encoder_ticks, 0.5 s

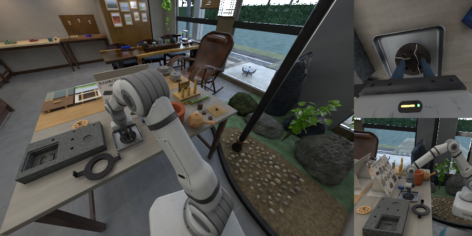R joints -32 33 95 0 51 19, 536 302 27, 0 0 -100, 23 -97 0, 42. Torso joints 370. Base. Camera 4 128 606, 71 -19 -68, -27 -96 0
1679,2428,3134,2049,2629,2268,42,370,0,0,2048

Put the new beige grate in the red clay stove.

1679,2405,3112,2047,2677,2271,42,370,0,0,2048
